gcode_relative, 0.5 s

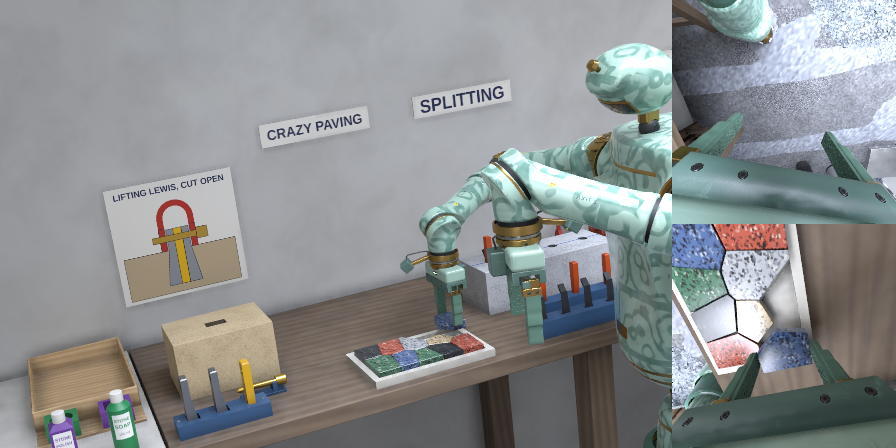R 457 -283 864, 0 0 -100, 33 -94 0, 68. L 416 421 1108, 0 0 -100, 0 100 0, 110. Base. Camera 646 1672 1608, 2 -97 -25, -99 2 -14

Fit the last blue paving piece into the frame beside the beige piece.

T1 G91 G1 X0.6 Y-0.1 Z-3.5 A0.0 B0.0 C0.0 S58.2
